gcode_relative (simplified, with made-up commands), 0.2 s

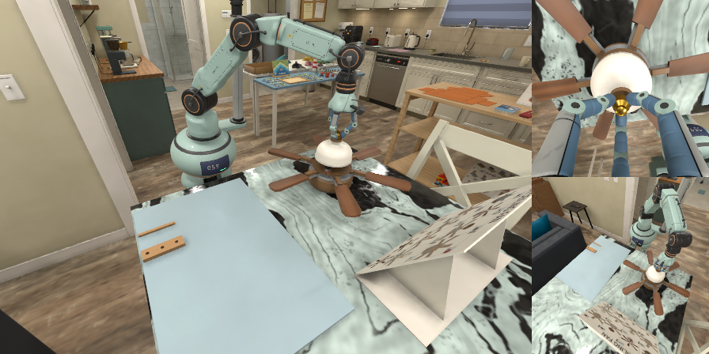R 498 326 213, 0 1 -100, -66 -75 -1, 20, tips 0 -16 146, 16 9 146, -15 10 147. Base. Camera 1037 -311 574, -70 43 -57, 53 85 0

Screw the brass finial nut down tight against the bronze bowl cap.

G91 G1 X-0.4 Y0.5 Z-0.1 A0.0 B0.1 C-1.5 S4.6
